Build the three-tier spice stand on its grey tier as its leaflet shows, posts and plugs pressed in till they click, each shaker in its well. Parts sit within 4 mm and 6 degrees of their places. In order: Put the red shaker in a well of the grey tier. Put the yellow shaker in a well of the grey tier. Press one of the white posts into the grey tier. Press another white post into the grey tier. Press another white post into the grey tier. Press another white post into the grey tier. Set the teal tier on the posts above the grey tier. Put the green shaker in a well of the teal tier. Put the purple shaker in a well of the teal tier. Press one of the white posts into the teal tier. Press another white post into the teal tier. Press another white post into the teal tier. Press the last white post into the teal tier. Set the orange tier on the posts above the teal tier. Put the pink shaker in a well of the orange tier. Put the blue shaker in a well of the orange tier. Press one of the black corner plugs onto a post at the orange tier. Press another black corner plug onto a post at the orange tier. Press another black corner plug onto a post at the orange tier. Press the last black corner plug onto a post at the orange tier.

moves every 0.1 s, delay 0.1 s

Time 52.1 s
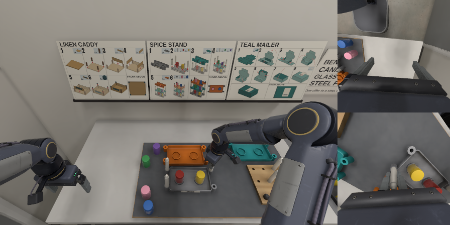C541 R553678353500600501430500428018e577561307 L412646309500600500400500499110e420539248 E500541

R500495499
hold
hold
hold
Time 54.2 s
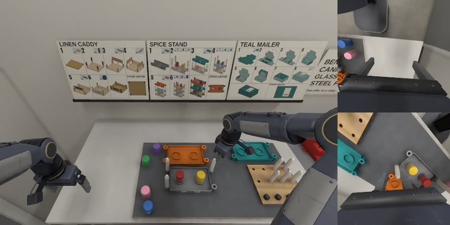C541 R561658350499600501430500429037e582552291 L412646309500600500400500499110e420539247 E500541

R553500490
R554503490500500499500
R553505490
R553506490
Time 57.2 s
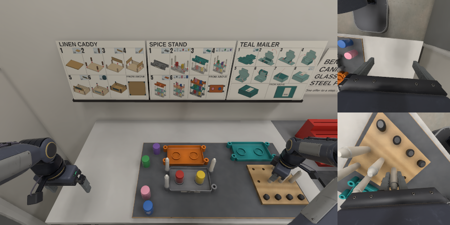C541 R622682340500600500430500429019e605567288 L412646309500600500400500499110e420539248 E500541

hold
R499497499
R499487499
R497476499
R485470497
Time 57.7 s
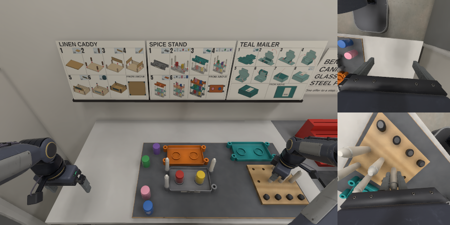C541 R622680340500600500430500429018e604565288 L412646309500600500400500499110e420539247 E500541

R471472496
R457479494
R448486493500500500500
R444493492
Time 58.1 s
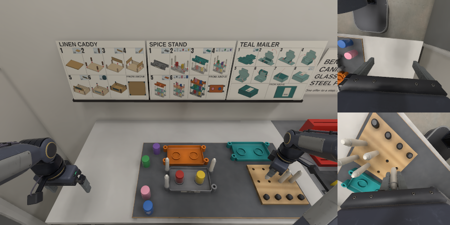C541 R611669338500600500430500428018e597557283 L412646309500600500400500499110e420539248 E500541

R443497492
R443500492
R444502493
R444503493
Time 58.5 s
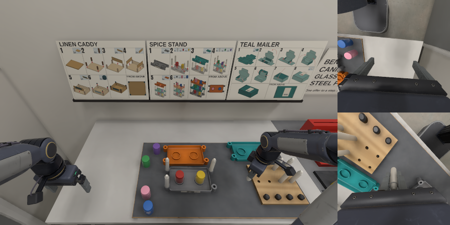C541 R588668335500600500430501429018e590551282 L412646309500600500400500499110e420539248 E500541

R443504492
R446505492
R451505493
R462504495
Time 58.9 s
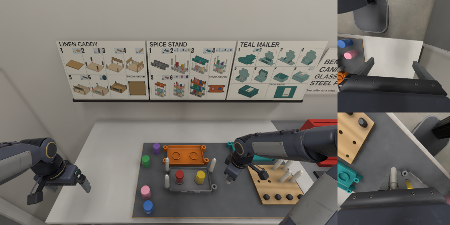C541 R564669332501600500430501429018e582549287 L412646309500600500400500499110e420539248 E500541

R474503496
R487502497
R496500498
hold
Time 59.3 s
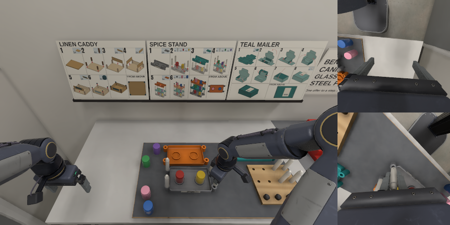C541 R552671331500600500430500429018e577550291 L412646309500600500400500499110e420539248 E500541

hold
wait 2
R501500500
hold
hold
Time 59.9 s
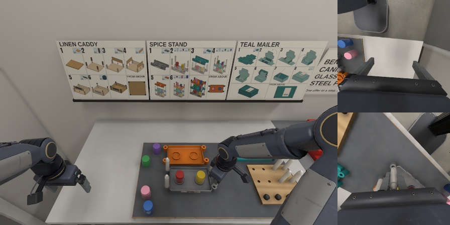C541 R552671331500600500430500429018e577550291 L412646309500600500400500499110e420539248 E500541

hold
R501503500
R502507501
R502511501
R501513500
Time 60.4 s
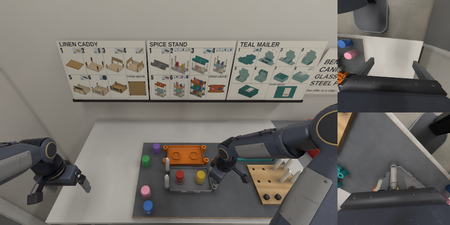C541 R553673331500600500430500429018e577550292 L412646309500600500400500499110e420539248 E500541

R500513499
R501513499
R500510499
R501508499
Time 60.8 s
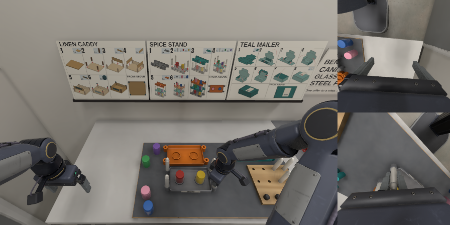C541 R553678331500600500430500428018e577553297 L412646309500600500400500499110e420539248 E500541

hold
R501507499
R501501499
R501496499
R501494499e505499495
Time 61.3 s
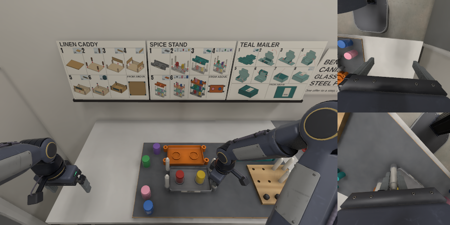C541 R553678331500600500430500429018e577553297 L412647309500600500400500499110e420539248 E500541

hold
hold
hold
hold
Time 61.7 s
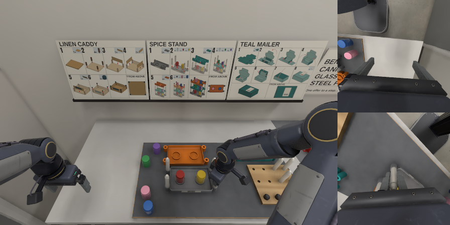C541 R553677331501600500430501429018e577553296 L412646309500600500400500499110e420539247 E500541

R499501500
R499503499500500502515
R500502499
hold
hold
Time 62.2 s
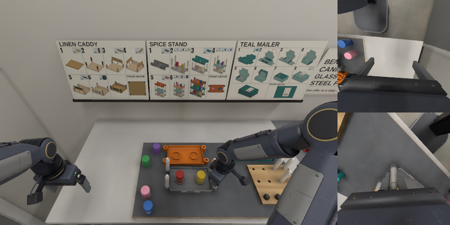C541 R553678331500600500430500429018e578553296 L412646309500600500400500499110e420539247 E500541

hold
hold
R500498499
R500488499
R500476499
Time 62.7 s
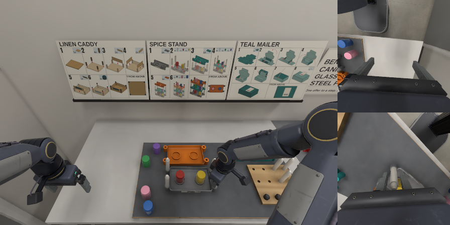C541 R553677331499600500430499429033e578553296 L412646309500600500400500499110e420539247 E500541

R502465501500502500500
R504461505500505500486
R512470515500509500500
R520485525500512500500
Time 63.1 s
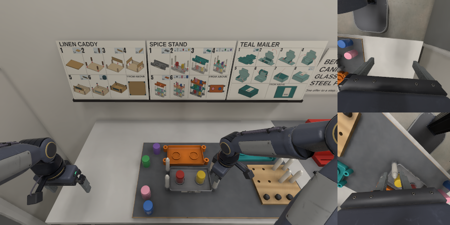C541 R553664333500600500428500431033e580548286 L412646309500600500400500499110e420539248 E500541

R526502534500514500500
R531511540500516500500
R531517539500516500500
R532519540500517499500
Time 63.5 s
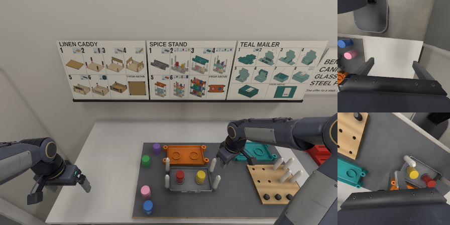C541 R563663346499600500415499447019e581551291 L412646309500600500400500499110e420539247 E500541

R530520538501517499500
R529521538501517500500
R530522539501517500500
R530522539500516499500
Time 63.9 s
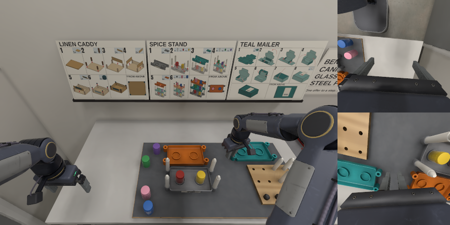C541 R576672363500600500405499469019e583562304 L412646309500600500400500499110e420539247 E500541

R529521537501515499500
R526518534501514500500
R521513526501511500500
R514508517501508499500
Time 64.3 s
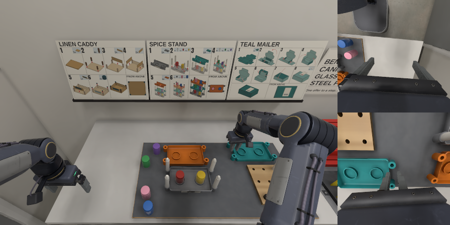C541 R588680379500600500400500492019e585577315 L412646309500600500400500499110e420539247 E500541

R506503508501504499500
hold
hold
R500500499500500500500
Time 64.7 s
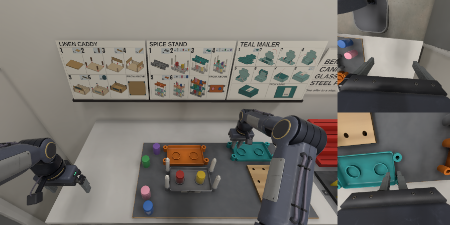C541 R592683384500600500400500499019e585582318 L412646309500600500400500499110e420539247 E500541

hold
hold
R499510498
R499521497
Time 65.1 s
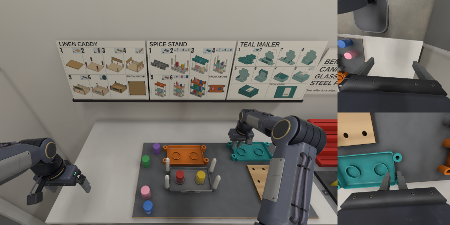C541 R592683384500600500400500499019e585582318 L412646309500600500400500499110e420539247 E500541

R500525498
R500521499
R500512499
hold
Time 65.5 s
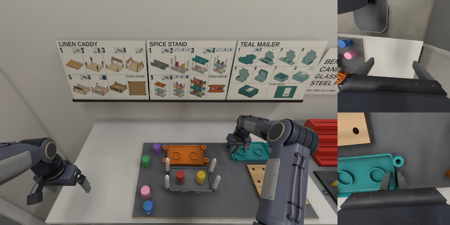C541 R592693384500600500400500499019e585588320 L412646309500600500400500499110e420539247 E500541

R500499499
R500499499500500500481
hold
hold
hold
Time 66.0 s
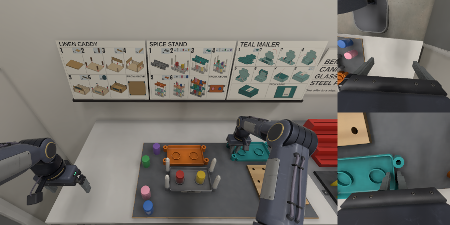C541 R592694384500600500400500499013e585588321 L412646309500600500400500499110e420539247 E500541

hold
hold
R500497499
R499487499
R496474498
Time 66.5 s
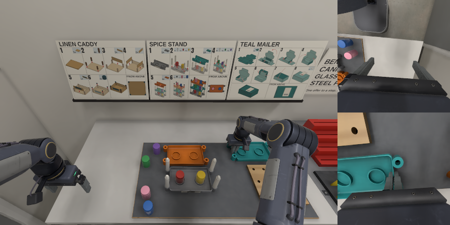C541 R592693383500600500400500499003e585588321 L412646309500600500400500499110e420539247 E500541

R487461494
R478454489
R469454485
R463460483500501500500
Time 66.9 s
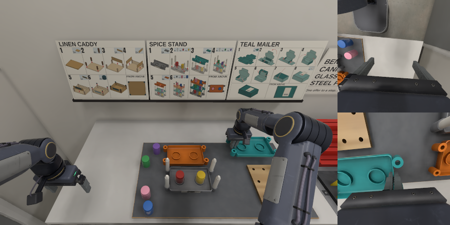C541 R585677380500600500400500499003e583577316 L412646308500600500400500499110e420539247 E500541

R459466481
R457470479
R454474478
R452477477e484479485
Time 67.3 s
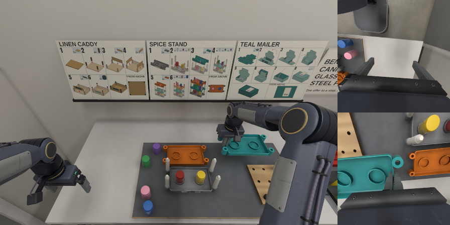C541 R567663372500600500400500500003e576563308 L412646309500600500400500499110e420539247 E500541

R451480477e485482487
R451482477
R449486476
R449489476
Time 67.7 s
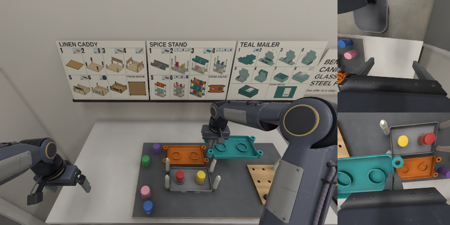C541 R546655363500600501400500500003e569554301 L412646309500600500400500499110e420539247 E500541

R449492476
R449495476
R448499475
R448502476
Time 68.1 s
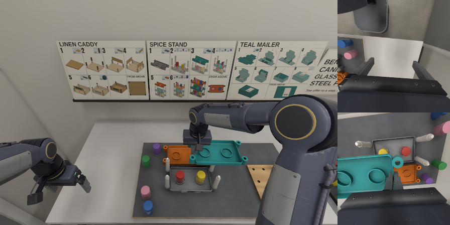C541 R524653353500600500400500500003e561550298 L412646309500600500400500499110e420539247 E500541

R452506477
R455509478
R466509483
R478507489
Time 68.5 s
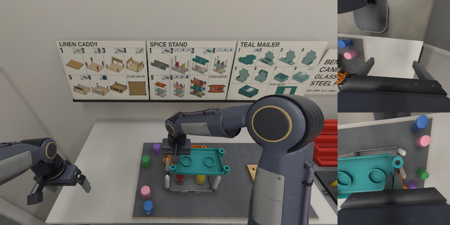C541 R505656343500600500400500500003e550549299 L412646309500600500400500499110e421539247 E500541

R489504493
hold
hold
R502498500500501499500
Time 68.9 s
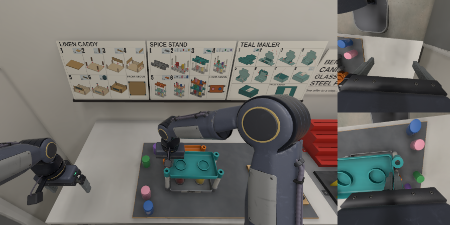C541 R500658341499600500400499500003e546550300 L412646309500600500400500499110e420539247 E500541

hold
R501499499500500499500
hold
hold
hold
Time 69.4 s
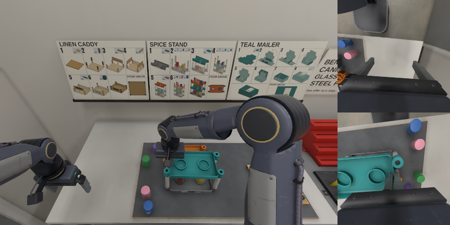C541 R500658341500600500400500500003e546550300 L412646309500600500400500499110e420539247 E500541

R502499498
hold
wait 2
R502502501500500499500
R503506501
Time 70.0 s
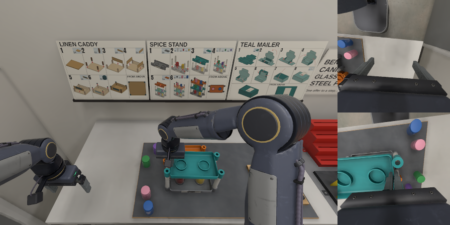C541 R501658341500600500400500500003e546550300 L412646309500600500400500499110e420539247 E500541

R502509501
R501510499
R501509499
R501508499
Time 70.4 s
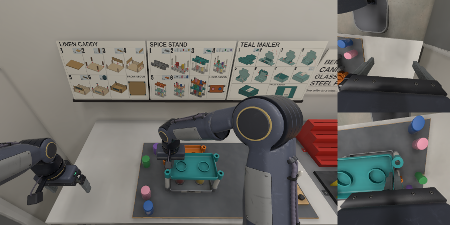C541 R501662342500600500400500500003e544552302 L412646309500600500400500499110e420539247 E500541

R501505499
R501503499500500499500
hold
hold
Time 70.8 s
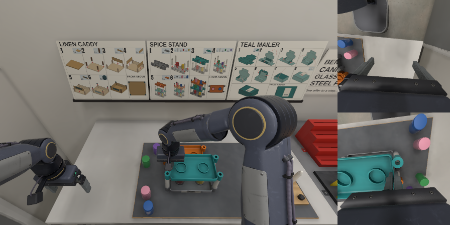C541 R501665342501600500400501500003e543553303 L412646309500600500400500499110e420539247 E500541

hold
R501500499500500500514
hold
hold
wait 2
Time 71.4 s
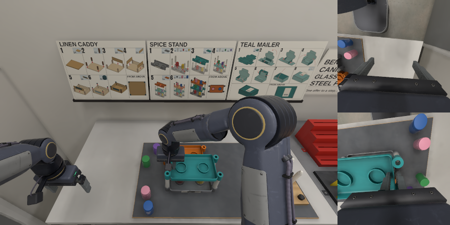C541 R501665342501600500400501500017e543553303 L412647309500600500400500499110e420539248 E500541

R501499499
R501493499
R501484499
R495475502500500500540
R487471508500499500540
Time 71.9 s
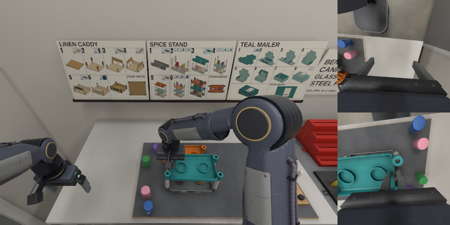C541 R501660342501600500400501500017e544552302 L412646309500600500400500499110e420539247 E500541

R477476516500499501540
R467487522500500501540
R462501525500500500540
R460511526
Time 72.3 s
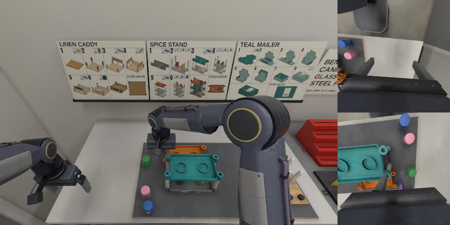C541 R489652350500600500400500500044e540553303 L412646309500600500400500499110e420539248 E500541

R464521524
R467528522
R474533518
R481538513
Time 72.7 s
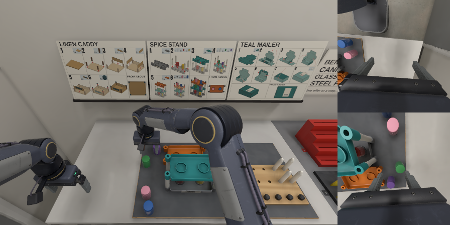C541 R474662360501600499400501500062e526566312 L413647309500600500400500499110e421539247 E500541

R489534508
R496525503
R500515501e500510506
hold
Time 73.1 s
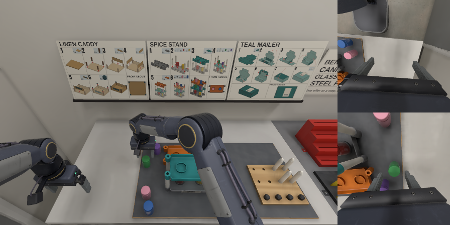C541 R469675363501600500400501500062e519577316 L413647309500600500400500499110e421539247 E500541

hold
hold
hold
R500508499
R499517500500499500500
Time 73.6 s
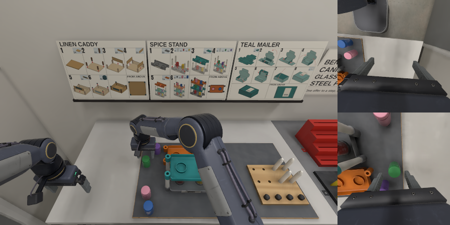C541 R469676363500600500400500500062e520578318 L413647309500600500400500499110e421539247 E500541

R500524500
R500525500
R501523499
R501516499
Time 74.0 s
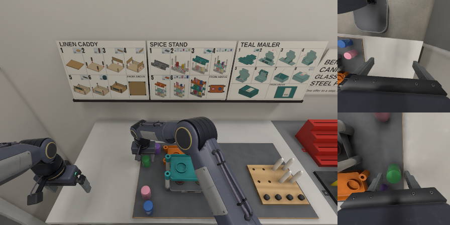C541 R469686363501600500400501499062e517584320 L413647309500600500400500499110e421539247 E500541

R501508499
hold
hold
R501499499500500501460
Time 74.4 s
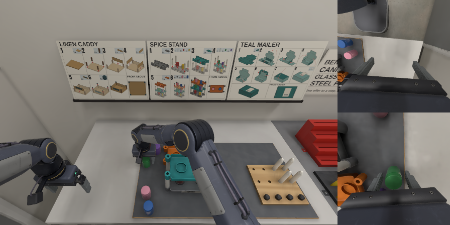C541 R469690363501600500400501499062e516586320 L413647309500600500400500499110e421539247 E500541

R501499499500500501460
R501499499500500500460
R500499499501500500460
R501499499501500500460
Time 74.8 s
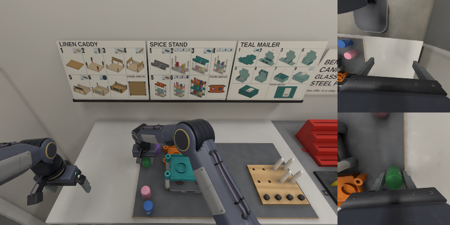C541 R469690363500600500400500499042e517586321 L413647309500600500400500499110e421539247 E500541

hold
R501498499
R501488499
R501475499
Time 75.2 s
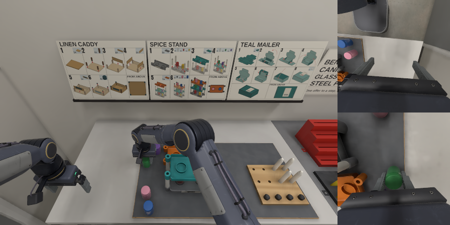C541 R469690363500600500400500499041e517586320 L413647309500600500400500499110e421539247 E500541

R503460498
R506450496
R510445495
R514447493
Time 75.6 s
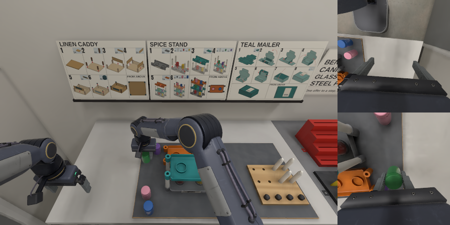C541 R470675363500600501400500499041e520576317 L413647309500600500400500499110e421539247 E500541

R519449490
R524451487
R530456484
R536462482
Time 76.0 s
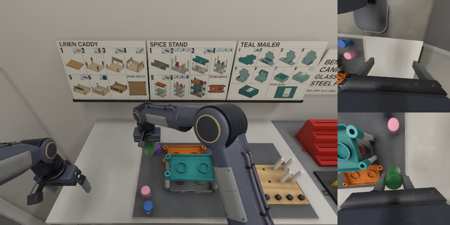C541 R477653359500600501400500499041e530562309 L413647309500600500400500499110e421539247 E500541

R542469480
R545479477
R549491475e538482478
R547503477
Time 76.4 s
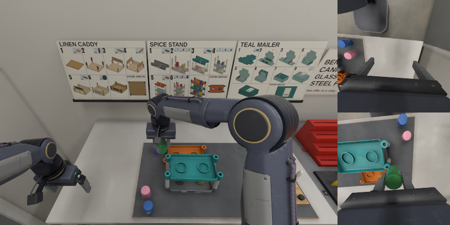C541 R494640351500600501400500499041e544550299 L413647309500600500400500499110e421539247 E500541

R541518480
R531529484
R518529490
R508521495
